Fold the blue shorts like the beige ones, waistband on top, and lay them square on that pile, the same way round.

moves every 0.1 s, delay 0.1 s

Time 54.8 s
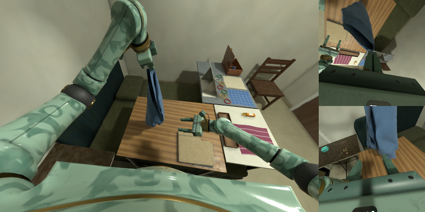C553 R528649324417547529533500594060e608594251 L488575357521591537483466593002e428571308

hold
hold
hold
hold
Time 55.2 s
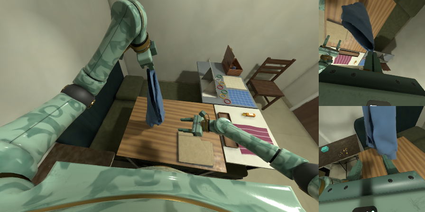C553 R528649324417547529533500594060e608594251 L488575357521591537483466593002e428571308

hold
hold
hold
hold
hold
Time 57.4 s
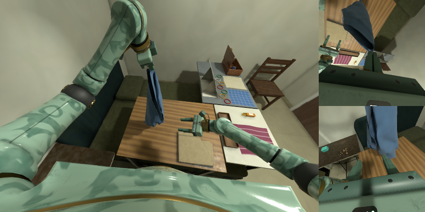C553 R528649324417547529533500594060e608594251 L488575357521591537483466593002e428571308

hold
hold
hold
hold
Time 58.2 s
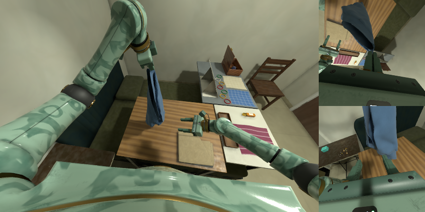C553 R528649324417547529533500594060e608594251 L488575357521591537483466593002e428571308

hold
hold
hold
hold
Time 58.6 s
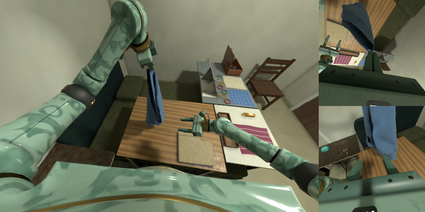C553 R528649324417547529533500594060e608594251 L488575357521591537483466593002e428571308

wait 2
R495501500500500501497
R489502501
R483504502500499501495
R478506503501499501489
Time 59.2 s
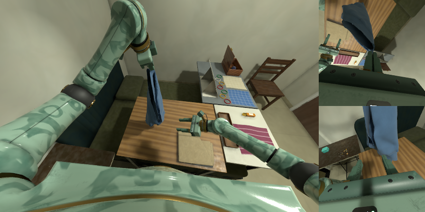C553 R524650324416546529532500595052e605596252 L488575357521591537483466593002e428571308

R475507504501499501500
R475507504500499502493
R476507504500499502500
R476507503501499501500
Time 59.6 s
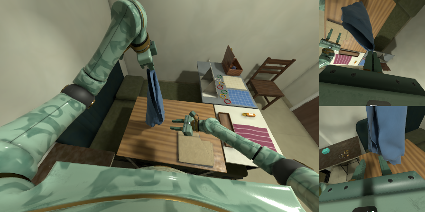C553 R514653326414544527531500595039e599600255 L488575357521591537483466593002e428571308

R481505503501499501500e486505508
R487503502
R494501501
R498500499500500500497
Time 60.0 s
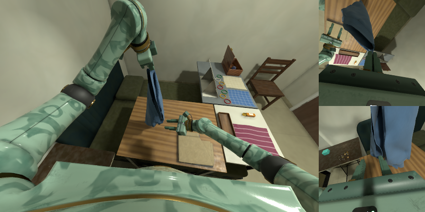C553 R507655327413542527530500596039e592603258 L488575357521591537483466593002e428571308

hold
hold
hold
hold
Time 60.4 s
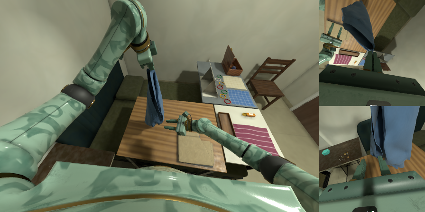C553 R507655327413542527530500596036e592603258 L488575357521591537483466593002e428571308

hold
hold
hold
hold
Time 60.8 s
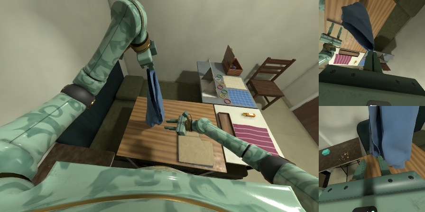C553 R507655327413542527530500596036e592603258 L488575357521591537483466593002e428571308

hold
hold
hold
hold
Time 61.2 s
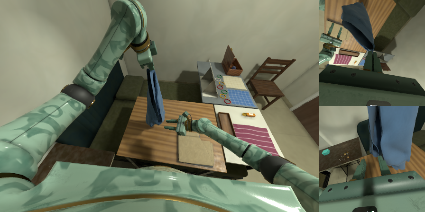C553 R507655327413542527530500596036e592603258 L488575357521591537483466593002e428571308

hold
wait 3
R498503500
R496507501
R492511502
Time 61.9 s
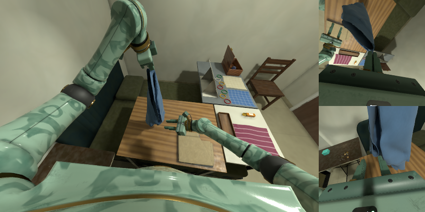C553 R507655327413542527530500596036e591603258 L488575357521591537483466593002e428571308

R490514504
R487512505
R485510505
R483507505
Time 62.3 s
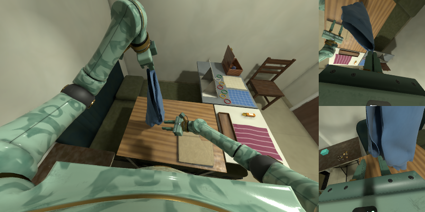C553 R503660329413542527529500596036e585606259 L488575357521591537483466593002e428570308

R482505505
R482502505
R483500505
R486498504
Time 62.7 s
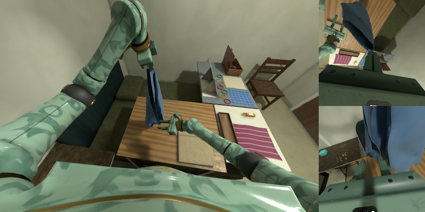C553 R494663332413542527529500596036e575607263 L488575357521591537483466593002e428570308

R490498502
R496499501
hold
hold
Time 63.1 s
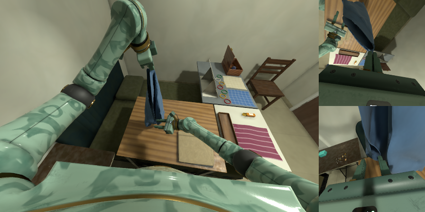C553 R491663333413542527530500596036e573607264 L488575357521591537483466593002e428570308

hold
hold
hold
hold
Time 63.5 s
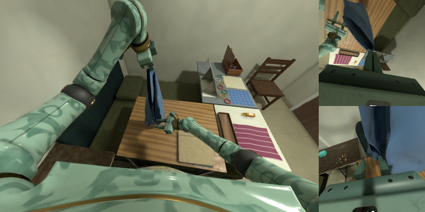C553 R491662333413542527530500596036e573607264 L488575357521591537483466593002e428571308

hold
hold
hold
hold
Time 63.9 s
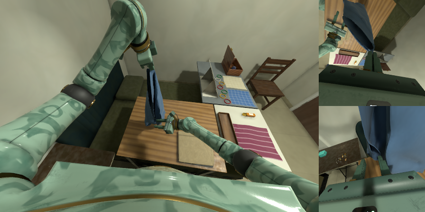C553 R491662333413542527530500596036e573607264 L488575357521591537483466593002e428571308

hold
hold
hold
hold
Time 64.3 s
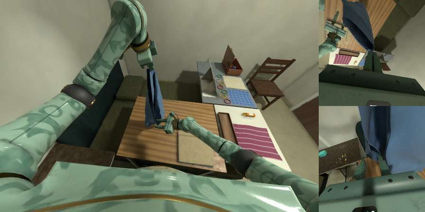C553 R491662333413542527530500596036e573607264 L488575357521591537483466593002e428571308

hold
hold
hold
hold
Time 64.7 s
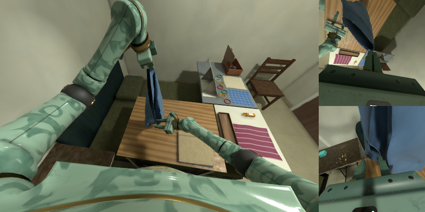C553 R491662333413542527530500596036e573607264 L488575357521591537483466593002e428571308

hold
hold
hold
hold
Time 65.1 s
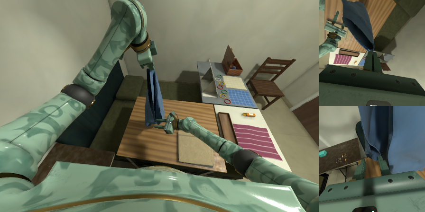C553 R491662333413542527530500596036e573607264 L488575357521591537483466593002e428571308

hold
hold
R504499499500500500506
R508499499500500500512
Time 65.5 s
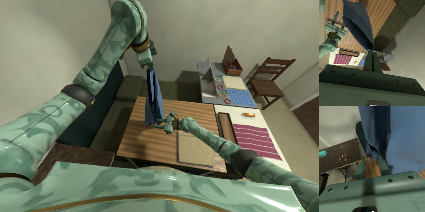C553 R491662333413542527530500596036e573607264 L488575357521591537483466593002e428571308

R510500499
R510500499500500500505
R510500498
R509500498
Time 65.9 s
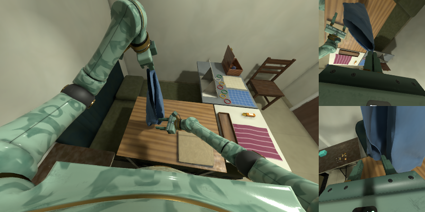C553 R494662333413542527530500595053e576607263 L488575357521591537483466593002e428571308

R506500499
hold
hold
hold
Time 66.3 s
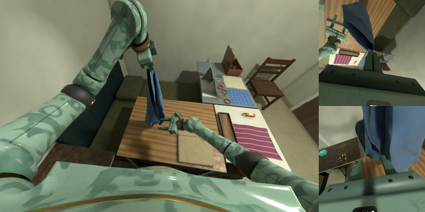C553 R497662333413542527530500595053e577607262 L488575357521591537483466593002e428571308

hold
R500499499
hold
hold
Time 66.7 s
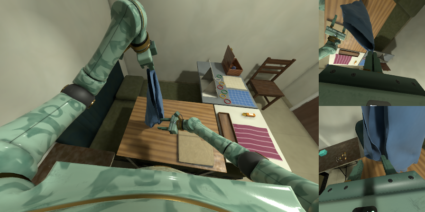C553 R497662333413542527530500595053e577607262 L488575357521591537483466593002e428571308

hold
hold
hold
hold
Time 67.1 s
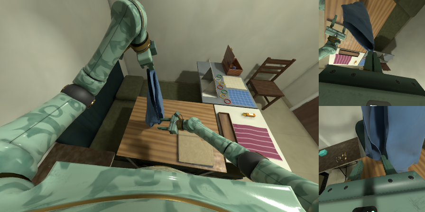C553 R497662332413542527530500595053e578607262 L488575357521591537483466593002e428571308

hold
hold
hold
hold
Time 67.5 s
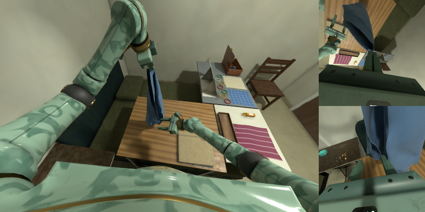C553 R497662332413542527530500595053e578607262 L488575357521591537483466593002e428571308

hold
hold
hold
hold
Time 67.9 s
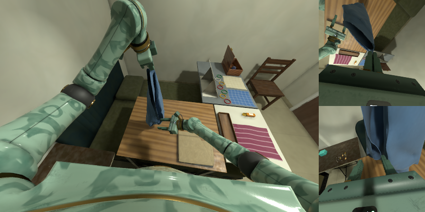C553 R497662332413542527530500595053e578607262 L488575357521591537483466593002e428571308

hold
hold
hold
hold
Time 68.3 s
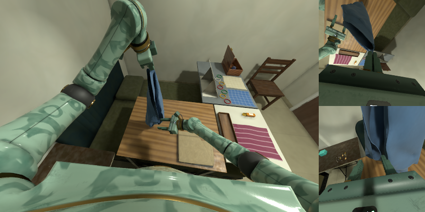C553 R497662332413542527530500595053e578607262 L488575357521591537483466593002e428571308

hold
hold
hold
hold
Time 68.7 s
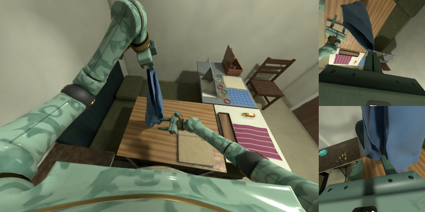C553 R497662332413542527530500595053e578607262 L488575357521591537483466593002e428571308

hold
hold
hold
hold
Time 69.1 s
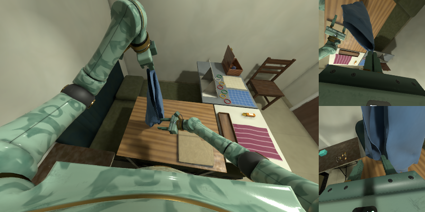C553 R497662332413542527530500595053e578607262 L488575357521591537483466593002e428571308

hold
hold
hold
hold
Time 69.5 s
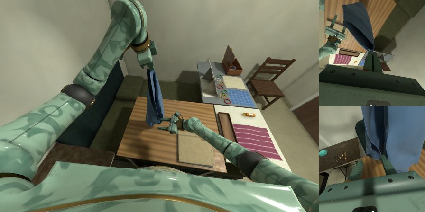C553 R497662332413542527530500595053e578607262 L488575357521591537483466593002e428571308

hold
hold
hold
hold
hold
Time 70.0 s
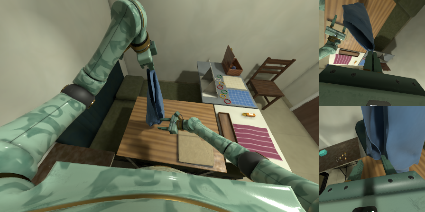C553 R497662332413542527530500595053e578607262 L488575357521591537483466593002e428571308

hold
hold
hold
hold
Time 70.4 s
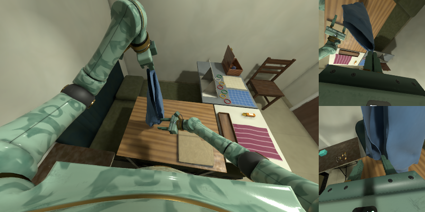C553 R497662332413542527530500595053e578607262 L488575357521591537483466593002e428571308

hold
hold
hold
hold
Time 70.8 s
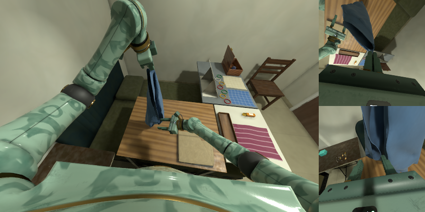C553 R497662332413542527530500595053e578607262 L488575357521591537483466593002e428571308

hold
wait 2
R503501499
R506502498e504498500
R507502497
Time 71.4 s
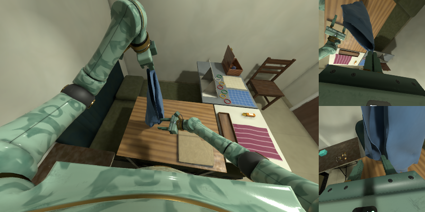C553 R497663332413542527530500595053e578607262 L488575357521591537483466593002e428571308

R507502497
R507503497
R507502498
R504501498
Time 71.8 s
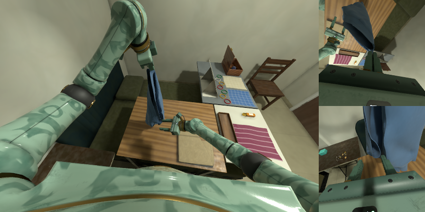C553 R501664331413542527530500596053e580607261 L488575357521591537483466593002e428571308

R502500499
hold
hold
hold
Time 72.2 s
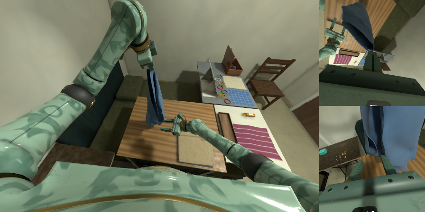C553 R502664331413542527530500595053e580607261 L488575357521591537483466593002e428571308

hold
hold
hold
hold
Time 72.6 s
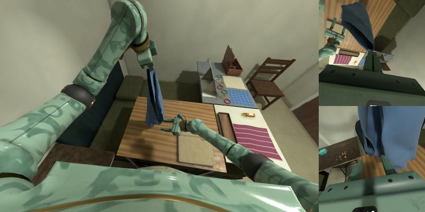C553 R502664331413542527530500595053e580607261 L488575357521591537483466593002e428571308

hold
hold
hold
hold
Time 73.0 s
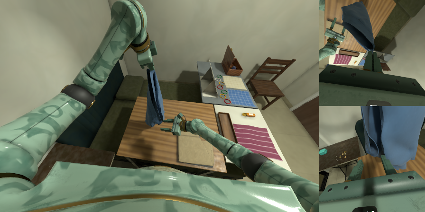C553 R502664331413542527530500595053e580607261 L488575357521591537483466593002e428571308

hold
hold
hold
R498501500500499500500
R496503501500497500500
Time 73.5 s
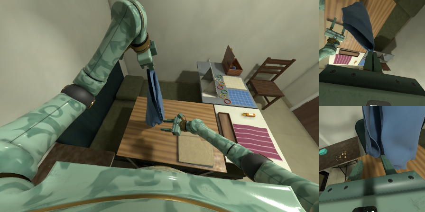C553 R502664331413542527530500595053e580607261 L488575357521591537483466593002e428571308

R494504501500496500500
R492503501500495500500
R491501500500494500500
R490498499500494500500
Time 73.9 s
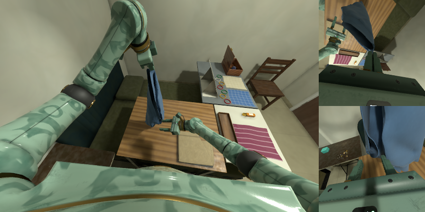C553 R499666332412542522524500597053e575607263 L488575357521591537483466593002e428571308

R491496499500494500500
R490496499500494500500
R490495499500494500500
R489494498500495500500
